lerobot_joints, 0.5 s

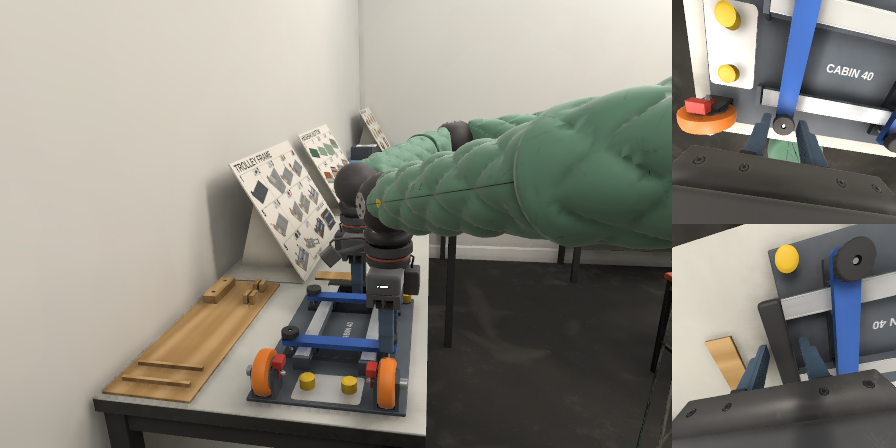R joints 82 27 -89 97 -98 88 71, 776 2 825, 0 -1 -100, 0 100 -1, 42. L joints 104 51 -115 115 92 -74 -120, 697 235 850, 0 0 -100, -5 -100 0, 36. Torso joints 579. Base. Camera 645 860 1218, 19 -94 -29, -98 -19 -3
{"right_j1.pos": 82.3, "right_j2.pos": 27.1, "right_j3.pos": -89.2, "right_j4.pos": 97.5, "right_j5.pos": -97.7, "right_j6.pos": 88.4, "right_j7.pos": 70.6, "right_grip.pos": 39, "left_j1.pos": 104.1, "left_j2.pos": 50.8, "left_j3.pos": -114.7, "left_j4.pos": 115.3, "left_j5.pos": 91.9, "left_j6.pos": -74.0, "left_j7.pos": -120.3, "left_grip.pos": 33, "t1.pos": 578.6, "forward.pos": 0.0, "left.pos": 0.0, "turn_left.pos": 0.0}

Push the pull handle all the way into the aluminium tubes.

{"right_j1.pos": 83.3, "right_j2.pos": 27.4, "right_j3.pos": -88.4, "right_j4.pos": 98.2, "right_j5.pos": -96.7, "right_j6.pos": 89.5, "right_j7.pos": 70.9, "right_grip.pos": 39, "left_j1.pos": 105.2, "left_j2.pos": 51.3, "left_j3.pos": -113.8, "left_j4.pos": 115.7, "left_j5.pos": 93.1, "left_j6.pos": -75.4, "left_j7.pos": -120.6, "left_grip.pos": 33, "t1.pos": 579.0, "forward.pos": 0.0, "left.pos": -0.1, "turn_left.pos": 0.0}
